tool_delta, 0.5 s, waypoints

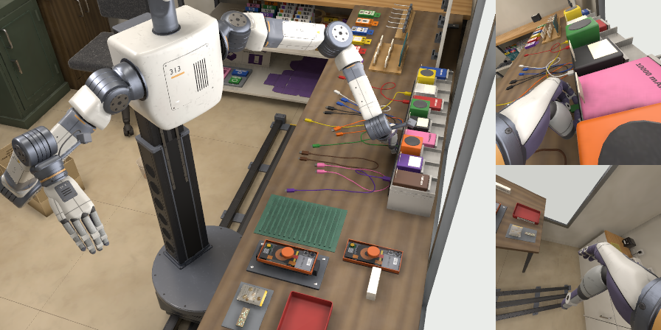R -418 865 782, 0 100 0, 67 0 -74, 96, tips 15 -12 123, 21 106 124, 4 106 125, -13 107 122, -28 104 102. L 453 1209 1414, 34 94 -3, -20 3 -98, 4, tips 15 -34 106, 18 -60 109, 6 -45 63, -10 -43 56, -22 -42 51. Base. Camera 1237, -4 66 75, 100 6 0

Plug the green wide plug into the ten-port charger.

R500502500500500500500 L499501498500500500509t501507501i500493500m500500502r500501502l500500502 B500500500
